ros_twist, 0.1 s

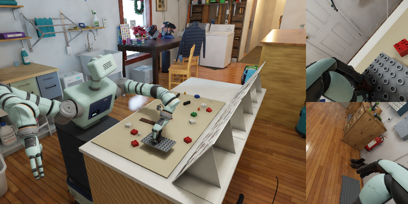R 448 -535 968, 0 1 -100, 86 -51 0, 81, tips 13 -10 103, 20 89 104, 6 90 105. L 641 -64 876, -1 -2 -100, 5 100 -2, 10, tips 13 -28 104, 20 -50 105, 6 -50 105. Base. Camera 1094 -748 1459, -52 75 -41, 83 56 -2

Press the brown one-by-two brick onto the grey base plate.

right_twist: {linear: {x: -0.001, y: 0.003, z: 0.002}, angular: {x: 0.00, y: 0.00, z: 0.00}}
right_gripper: {position: 0.081}
right_thumb: {thumb_x: 0.000, thumb_y: 0.000, thumb_z: 0.000}
right_index: {index_x: 0.000, index_y: 0.000, index_z: 0.000}
right_middle: {middle_x: 0.000, middle_y: 0.000, middle_z: 0.000}
left_twist: {linear: {x: 0.000, y: 0.000, z: 0.000}, angular: {x: 0.00, y: 0.00, z: 0.00}}
left_gripper: {position: 0.000}
left_thumb: {thumb_x: 0.000, thumb_y: 0.000, thumb_z: 0.000}
left_index: {index_x: 0.000, index_y: 0.000, index_z: 0.000}
left_middle: {middle_x: 0.000, middle_y: 0.000, middle_z: 0.000}
cmd_vel: {linear: {x: -0.023, y: 0.172}, angular: {z: 0.00}}
